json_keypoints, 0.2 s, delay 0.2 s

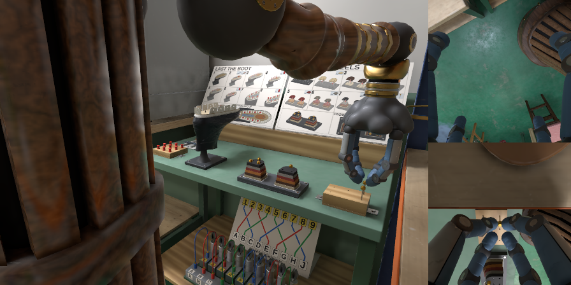R 318 -493 94, 0 1 -100, -43 90 1, 17, tips 0 -18 179, 18 0 179, 0 19 179, -18 0 178. L 348 352 277, 0 0 -100, 0 -100 0, 195, tips 0 110 179, 110 0 179, 0 -110 179, -110 0 179. Base. Camera -295 -320 321, 92 29 -27, 30 -96 0
{"right": {"points": [318.4, -494.4, 213.9, 326.2, -509.9, 93.8, 310.3, -476.5, 94.1], "thumb": [0.0, -18.0, 179.3], "index": [18.2, -0.1, 179.0], "middle": [-0.1, 18.6, 179.1], "ring": [-17.7, -0.4, 178.5]}, "left": {"points": [347.2, 352.2, 397.5, 347.5, 244.4, 277.5, 348.0, 459.8, 277.4], "thumb": [0.0, 109.7, 178.9], "index": [109.8, 0.0, 178.8], "middle": [0.0, -109.8, 178.8], "ring": [-109.8, 0.0, 178.8]}, "base": [0.0, 0.0, 0.000]}

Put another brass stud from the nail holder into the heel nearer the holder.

{"right": {"points": [318.2, -495.0, 210.0, 325.8, -511.6, 89.9, 309.8, -477.9, 90.1], "thumb": [0.0, -17.9, 179.3], "index": [18.3, -0.1, 178.9], "middle": [0.0, 18.7, 179.1], "ring": [-17.8, -0.4, 178.5]}, "left": {"points": [347.1, 352.5, 397.4, 347.4, 244.6, 277.6, 347.9, 460.0, 277.2], "thumb": [0.0, 109.8, 178.8], "index": [109.9, 0.0, 178.8], "middle": [0.0, -109.9, 178.8]}}
